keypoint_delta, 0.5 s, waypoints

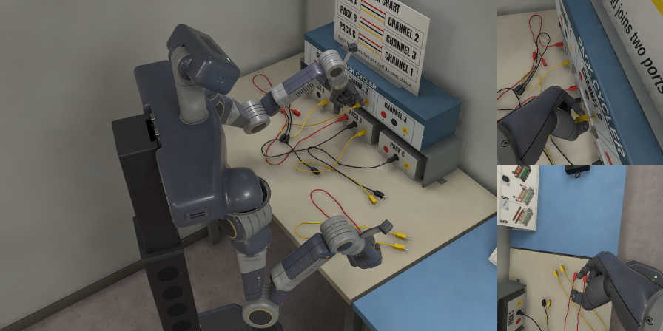R 250 1238 997, 29 43 85, 34 78 -52, 13, tips 16 27 124, 15 67 125, 7 43 74, -10 40 66, -22 39 59. L 289 1238 1585, 69 72 -14, 42 -54 -72, 3, tips 16 -34 124, 16 -58 125, 6 -45 63, -10 -43 55, -22 -42 50. Base. Camera 2266, -4 69 72, 100 6 0

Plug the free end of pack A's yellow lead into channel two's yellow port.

R500500500501504498498496503t501501500i500501500m500500499r500500500l500500499 L503500500498503503502498497t502487495i502514494m500500501r500501500l500500500 B500500500
